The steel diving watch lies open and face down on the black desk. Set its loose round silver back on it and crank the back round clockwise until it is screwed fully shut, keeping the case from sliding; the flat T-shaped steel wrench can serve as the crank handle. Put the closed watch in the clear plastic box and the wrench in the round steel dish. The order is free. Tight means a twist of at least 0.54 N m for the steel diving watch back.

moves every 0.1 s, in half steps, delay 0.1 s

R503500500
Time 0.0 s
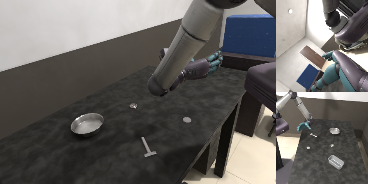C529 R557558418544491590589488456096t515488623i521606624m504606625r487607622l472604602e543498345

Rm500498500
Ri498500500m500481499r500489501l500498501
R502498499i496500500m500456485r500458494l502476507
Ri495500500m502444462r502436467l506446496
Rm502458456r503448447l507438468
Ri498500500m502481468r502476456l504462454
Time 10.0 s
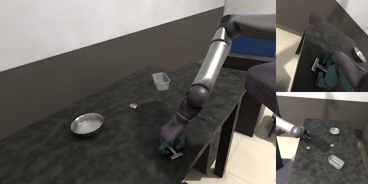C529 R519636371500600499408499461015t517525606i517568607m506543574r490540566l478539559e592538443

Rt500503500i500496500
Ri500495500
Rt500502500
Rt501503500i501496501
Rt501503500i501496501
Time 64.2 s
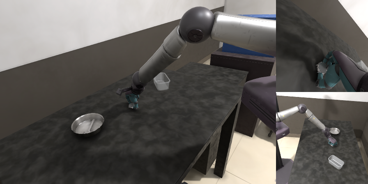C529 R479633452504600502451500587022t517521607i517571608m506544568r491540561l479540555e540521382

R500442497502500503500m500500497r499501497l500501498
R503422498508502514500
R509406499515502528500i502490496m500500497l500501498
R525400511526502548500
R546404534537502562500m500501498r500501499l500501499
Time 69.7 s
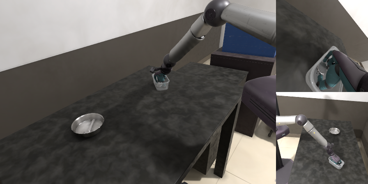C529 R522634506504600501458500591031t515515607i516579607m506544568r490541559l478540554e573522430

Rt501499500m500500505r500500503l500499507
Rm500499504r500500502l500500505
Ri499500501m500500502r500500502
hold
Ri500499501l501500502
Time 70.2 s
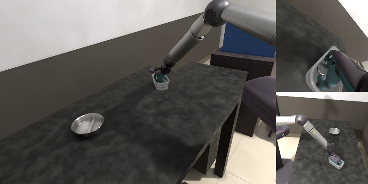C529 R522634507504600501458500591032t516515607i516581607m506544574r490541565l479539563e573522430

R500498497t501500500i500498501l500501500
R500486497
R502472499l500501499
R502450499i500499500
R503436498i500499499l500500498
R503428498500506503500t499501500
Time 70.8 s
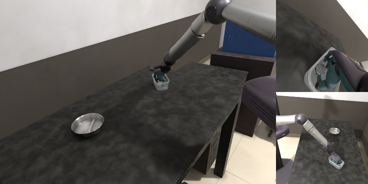C529 R522629507504600501458500591031t516515607i516579608m506544574r490541566l479540563e574516429

R503426498499510506500
R502434496497514507500l500500499
R502444496497514507500
R502466496
R500482497l501499499
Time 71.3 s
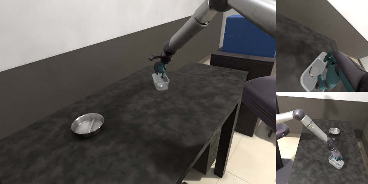C529 R522615506500600500466500594030t515516607i516578607m506544574r490541566l478540561e576507426

hold
hold
hold
Rt501499501i500501502m500500501r500500501
Rt502495508i500507510m499501512
Rt502487515i502517516m498509532
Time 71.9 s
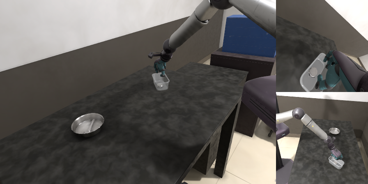C529 R522614506500600500467500594035t517513612i516583614m506543581r490540566l479539560e576506426

Rt499478515i505523514m499537547
Rt499478508i507518507m501559538
Rt499486501i506506501m502547518
Rt499493498i504503499m502529502
Rm500512499
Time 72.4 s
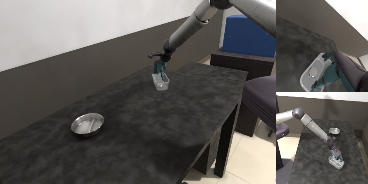C529 R522614506500600500467500594096t516489623i523601626m506600625r490541566l479539560e576506426

hold
Ri500504499m500503500
hold
hold
hold
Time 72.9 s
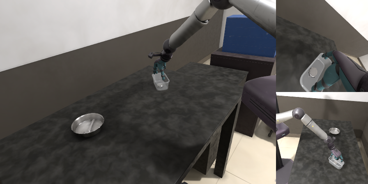C529 R522614506500600500467500594096t515487623i524606624m506606625r490541566l479539560e576506426

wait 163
R503498498500504500500t500518502i500486501m500488500
R503498498500508500500
R503500498500510500500t500516501i500487500m500488500
R503500498500512500500t500512500i500490500m500488500
R505500497502512499500t500513500i500488500m500488500
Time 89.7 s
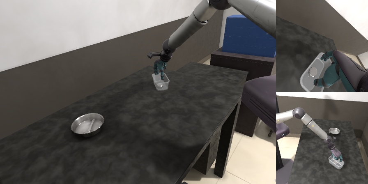C529 R522615506500600500473500596064t515509624i523587626m506589625r490541566l479539560e574507425

R505500497502512499500t500515500i500488500m500488500
R504500495500510500500t500512500i500489500m500488500
R502500496500510500500t500509500i500488500m500488500
R503502498500508500500t500509500i500488500m500488500
R503506498500506500500t500502500i500494500m500489500
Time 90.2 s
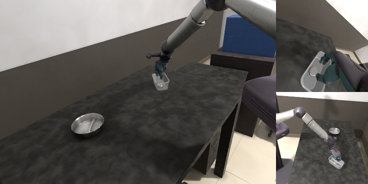C529 R523615506500600500480500598032t515524625i524570626m506572625r490541566l479539560e571507422

R503508498500504500500t500503500i500495500m500495500
R502510499500504500500t500500499i500499500m500500499e498512504
R502508499500504500500t500506498i500496499m500499499r500500499l500500499
R502508499500504500500t500502500i500499500m500498500r500499500
R502508499500504500500t500505499i500497499m500497500r500500499
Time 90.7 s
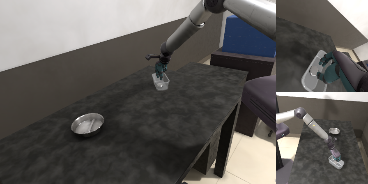C529 R523618506500600500483500599021t515529624i524564625m506566625r490540566l479539559e570509423

R502508496500504500500t501509498i499495499m500495499r500500497l500500498
R503508498t500498500i500501500m500501500r499500500l500500501
R503508498500504500500t500496502m500501501r500500501l500500501
R502510499500504500500t499494502r500500502
R502510499500504500500t500498501
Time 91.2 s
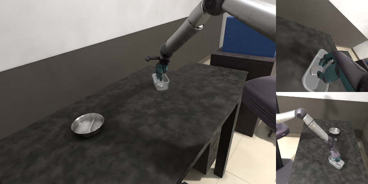C529 R523620506500600499486501599021t515529624i523565625m506565625r490540566l479539560e568511422

R500510497500504500500
R500508497
R500508497501504502500
R502508499
R502508499502504499500
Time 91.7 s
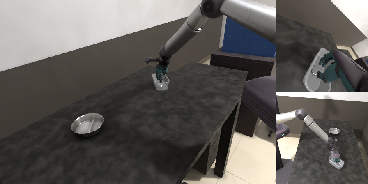C529 R523622506500600500488500599022t515528625i523565625m506565625r490540566l479539560e567513422

R503508498500504500500
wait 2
R502498499
hold
R502498499
R502500499
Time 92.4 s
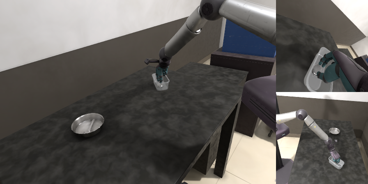C529 R523624506500600500490500600022t515528625i523565625m506565625r490540566l479539560e566514422

R502506499
R502514499
R502518499
R502516499502500499500
R502514499
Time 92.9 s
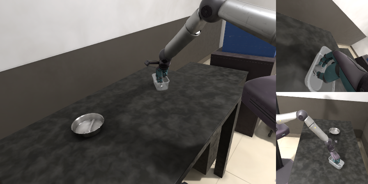C529 R523627506500600500490500599022t515528625i523565625m506565625r490540566l479539560e565517422

R502512499
R500508497500498500500
R499508496500492500500
R499508496500486500500
R497506495498482501500i501502501
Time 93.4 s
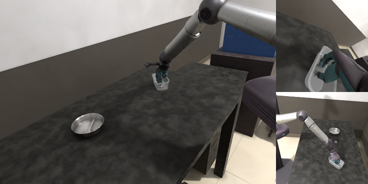C529 R522627506500600501486499599020t515528625i523564625m506564625r490540566l479539560e565518422

R497506495498480501500
R497506495497478500500m500502501
R495508493499480498500i501503501
R497508495500482500500
Rm501503501
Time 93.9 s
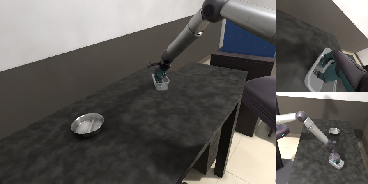C529 R521627506500600501472499596020t515528625i523563625m506564625r490540566l479539560e569517426

Ri501504502
R501506494497498500500
hold
R501508494i501505501
hold
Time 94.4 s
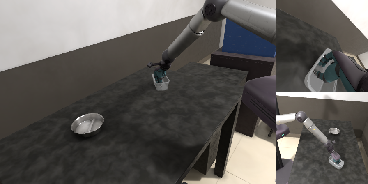C529 R521627506500600501470499595021t515528625i523563625m507566625r490540566l479539560e570516426

R501510494
R503516493i502506501m499500500
R503524490
R503530490497506500500
R503534490497512500500i502507502m500499500
R502538489496518498500
R501540487498524497500
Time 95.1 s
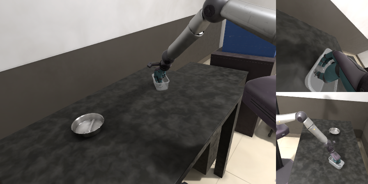C529 R521628506499600502474498597021t514528624i524563625m506566626r490540566l479539560e567518425

R501542487496530498500i501508502
R501542487495532496500i501509502
R501542487495534496500t505500500i501510502m500498499
R501540487495534496500t507500500
R501540487496534498500t508500501i500503501m500497500
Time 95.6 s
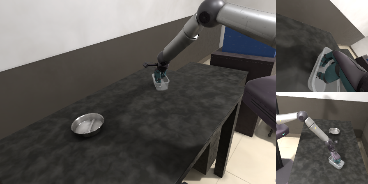C529 R520628506500600502496498600025t509529623i525570626m506567625r490540566l479539560e561522420

R501538487496532498500t508503501i499494499m500497500
R501538487496528501500t508509499i498489498m499495499r500500497l500500498
R501538487496522501500t509515497i498488497m499491498l501500497
Rr500500497
R503538490497508500500r500500497l501501497
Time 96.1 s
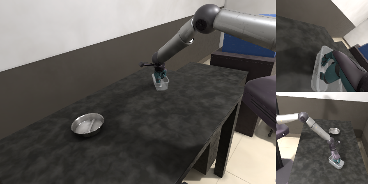C529 R519628506500600502515498599021t506531623i523564625m507569624r490540564l479539557e558526418

Rr500500497
R505538489
Rm499491498r500500497l500500498
hold
R505540489497508500500t509513497i500495498m499492498r500501497l500500498
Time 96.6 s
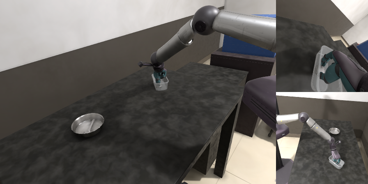C529 R519628506500600502517498598020t506531623i523563625m506569624r490540559l479540554e558526418

R505542489497516500500l500501498
R503542490496524501500t510512498m500492499
R503542490496528501500t511513497r499501499
R503542490496528501500t511514497m499491499r499501499l500501499
R502542489497526500500
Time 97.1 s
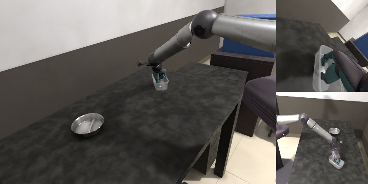C529 R519628506500600502532498595019t503531622i524562624m507569624r490541557l478541552e557531418

R504542488497520500500r500501499
hold
hold
hold
R504542488495514503500
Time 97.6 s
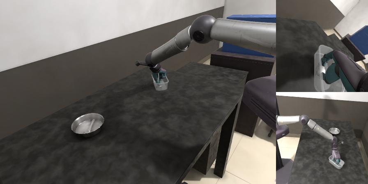C529 R518628506501600502539497592019t501532622i524561624m507569624r490542556l478542551e557534418

R504542488495524503500
R501542487497530502500
R500542486496530501500
R500542486494522502500
R501542487494514502500
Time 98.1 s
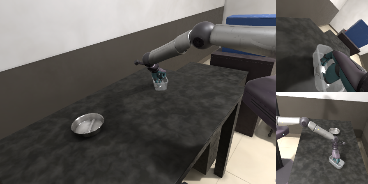C529 R518628506501600502553498585019t501532622i524561624m507569624r490542556l478542551e557541419

hold
hold
hold
hold
hold
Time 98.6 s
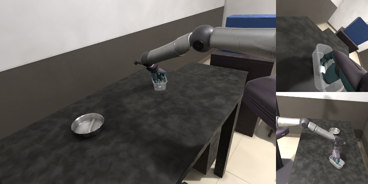C529 R518628506501600501555498583019t502531622i524562624m506569624r490542556l478542551e557542419

R504538492497492502500
R506534491497482502500
R506528491497474502500
R506524491498468501500
R507518493498466501500
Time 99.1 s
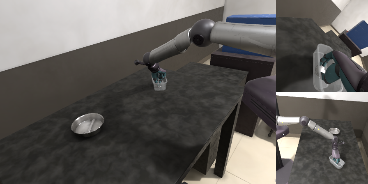C529 R518628505501600501543499590020t506530623i524562624m506568624r490542556l478542551e556534418

R505514494498466501500e507462503
R507510495498470501500
R505506497498472501500
R505502497500476500500t506514496i499496499r500501499
R503496498500482500500t505513497
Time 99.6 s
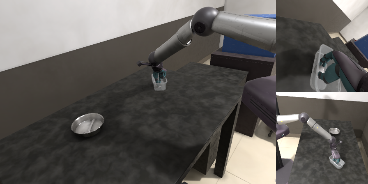C529 R519628505500600500522500598021t512529624i524563624m506567625r490542556l478542551e558526418

R503492498500486500500i499496499m500494498
R503486498500490500500t503512497i499496499
R507482495501486502500t502510497i499497499m500495498
R508480494500480500500t501509497
R507484495t501508498m501496499
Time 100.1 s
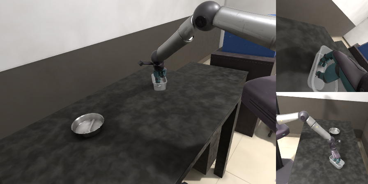C529 R519625505501600500509500600021t515530624i524564625m506567625r490543556l478542551e560520418

R505492497500490500500i499497499
Rt501510497i499496499m500495498
hold
Rt501509498
hold
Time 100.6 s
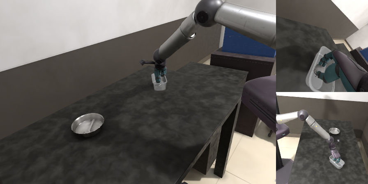C529 R520625504500600500507500600021t515530624i523565625m506568625r490543556l478542551e560519418

Rt501510497
R500500500498492501500
R497504502498482501500
R493508505500476503500
R492512503501476502500
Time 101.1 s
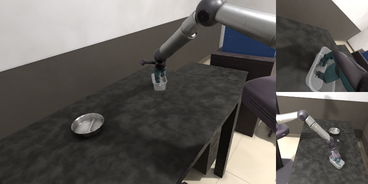C529 R519626505500600500498500600021t515530624i523564625m506567625r490543556l478542551e562519420

R496512501501482502500
R497510500
hold
R502500499
hold
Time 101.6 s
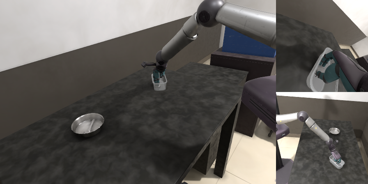C529 R518628505499600500490500600021t515530624i523564625m506567625r490543556l478542551e563520421

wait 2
Rt501509497r500500501
Rt501503499i500500499m500498499r500500503l501498502
Rt500496500i500504500m500501500r500498508l500499504
Rt500494501i500505501m500503501r500498505l500498505
Rt500493501i500505501r500499503l500499504
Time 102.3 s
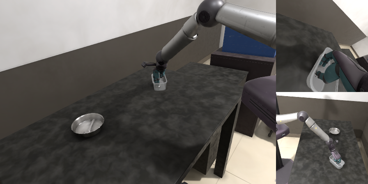C529 R518628505499600500490500600027t515527624i523568625m506569625r490541562l478540555e563520421

Rt500494501m501502500r500500502l500500502
Rl501500502
Rt500499500r500500502
Rt500501500r500500502l500500502
Rl500500502
hold
Rr500499501
R502496499
R502492499
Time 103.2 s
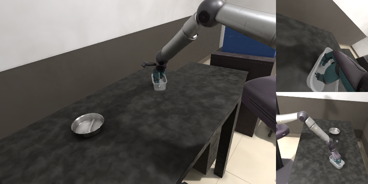C529 R518628505499600500490500600032t515524625i523570625m507570625r490540566l479539560e563520421

R502486499
R503480498
R503480498
hold
hold
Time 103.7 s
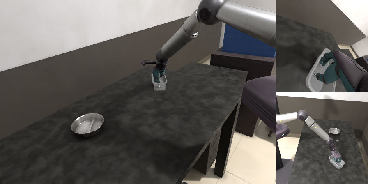C529 R518625505499600500490500600032t515524625i523570625m507570625r490540566l479539560e564517421

hold
R509498491500490500500t500505500i500495500m500495500
R517498483500480500500
R525498477500470500500t500502500i500498500m500498500
R528498473502464499500t500506499i500498500m499498500
R527496476502464499500t500501500i500499500m499500500
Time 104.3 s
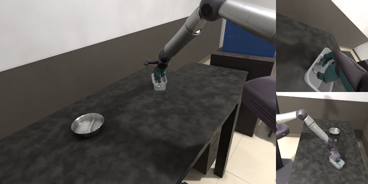C529 R521625503500600500478500598024t515527625i523566625m507566625r490540566l479539560e567512422

R527498476500470500500t500506498i500497499m500497499r500500499l500500499
R525498473500482500500t500499500i500499500m500499500r499500500l501500500
R527498466
R531498454t500496501r500500501
R540498442t500497501i500501500
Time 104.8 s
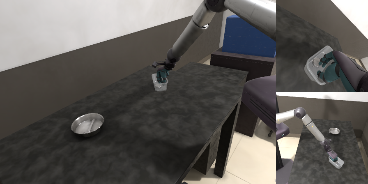C529 R526625497500600501462500593019t515530624i523564625m506565625r490540566l479539559e569506420

R548498436t500497501
R552498431
R552498431
R552498431
R552498431
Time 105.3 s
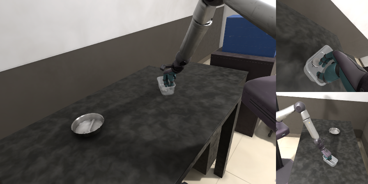C529 R537625481500600501462499593022t515528625i524565625m506565625r490540566l479539560e561500407

R552498431
R551498430e472492446
R551498430e476494449
R551500430t500501500e477496450
R552500431e479498453
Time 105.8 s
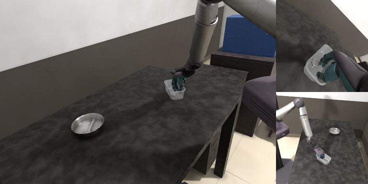C529 R548625466500600501462499593022t515528625i524565625m506565625r490540566l479539560e555498395

R552498431e482496454
R552498431t500500499e483500456
R551500430e483502458
R551500430e485502462
R549500434e487504465
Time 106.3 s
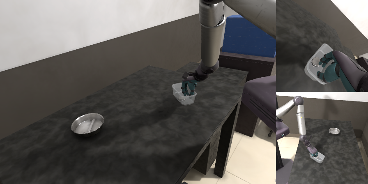C529 R557624452500600501462499593021t515529624i524565625m506565625r490540566l479539560e551498385

R545500439e487506468
R537498449e490506473
R531498461t499499501e492504481
R518498477e496502491
Re499502496
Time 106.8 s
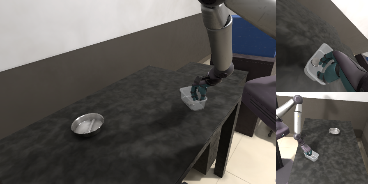C529 R566624441500600501462500593021t515529624i524565625m506565625r490540566l479539560e548499380

R502500496
hold
Rt500499500
R500498500500498500500
R493500505500496500500
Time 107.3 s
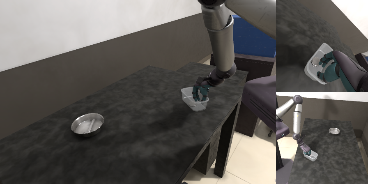C529 R566625440500600500462500593022t514528625i524565625m506565625r490540566l479539560e549499380

R484500509498494501500
R476500515498492501500t501500500
R473500517498492501500t501501500
R474500516500492500500
R479500512500494500500t500501500
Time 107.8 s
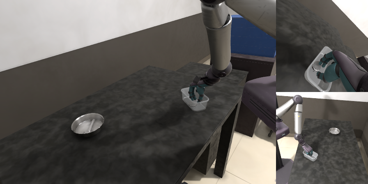C529 R561625444500600499457501590021t515529625i524565625m506565625r490540566l479539560e550498383

R486498508
R495498503
hold
hold
hold
R502506499
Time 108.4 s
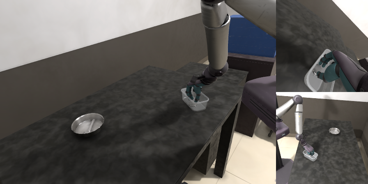C529 R559625445500600499456501590021t515529625i524565625m506565625r490540566l479539560e550498383

R502514499503500500500e483524493
R500520497e480530492
R501520494e484530494
R504520495e487526499
R505526494e486530500
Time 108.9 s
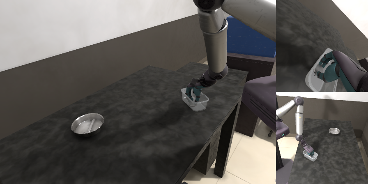C529 R559627445499600501456498590020t515529625i523564625m506564625r490540566l479539560e548502383

R504534492497504500500m500501501e482534498
R505540489496510498500e481538494
R504546488495520496500m501502502
R504550488497528495500t501500500i501502502
R502550486495538496500t502501500i501504502m501502502
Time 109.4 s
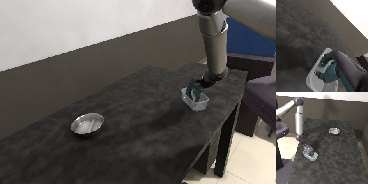C529 R559628445498600502466497594020t512528624i524563624m506564624r490540566l479539560e546504380

R500502503500496500500t503506499i500502501m500499501r500500499l500500499e502500506
Rt505511498i499500500m500497500r500500497l500500497e505498521
Rt504512497i499498499m499496499
Rr500500497
Rr500500497l501501498
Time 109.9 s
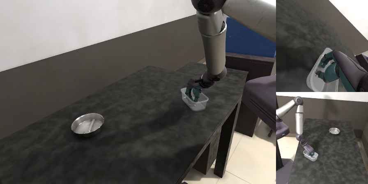C529 R558628445498600503464497593013t514534623i523563624m506560623r490540563l479539557e546503380

Rt502505499i500499500m500501500l501501498
R503500498t501502500i500500501m501503501r500500497l501501498
R503496498t501500500i500501501r500500497l500500498
R504492499497494500500t501499500m500503501r500501498
R506488501495482496500t501498501m500501501r500501500
R507488500495478496500t500495501m500502501r500500506l500499505
